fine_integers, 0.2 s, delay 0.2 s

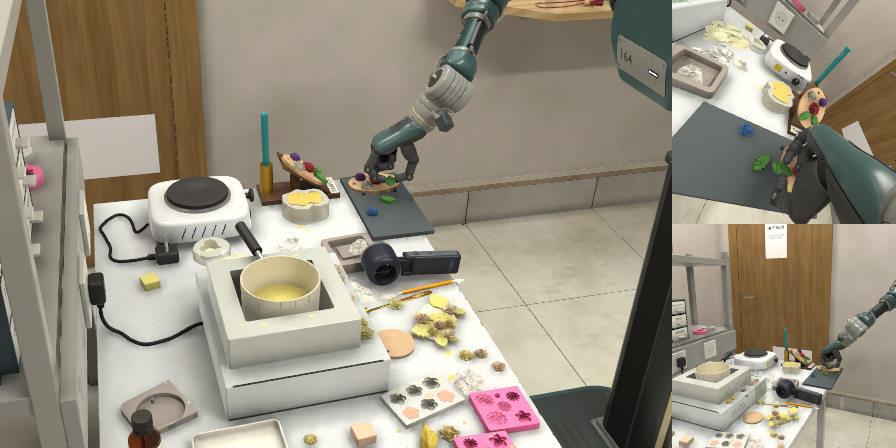R 395 -299 37, 0 2 -100, 97 -25 0, 6, tips 18 31 106, 18 61 108, 6 44 67, -10 41 59, -21 40 54. Base. Camera 896 1092 831, -23 -82 -52, -97 26 2
39497,-29925,3660,-24718,-19213,-165,629,1806,3127,10649,1836,6086,10840,606,4428,6680,-963,4082,5932,-2145,4036,5358,0,0,0

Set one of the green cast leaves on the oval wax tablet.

38647,-33499,3406,-28638,-12715,15,0,1793,3361,10525,1893,5704,10692,608,4437,6682,-972,4098,6012,-2119,4039,5345,-24,-13,1
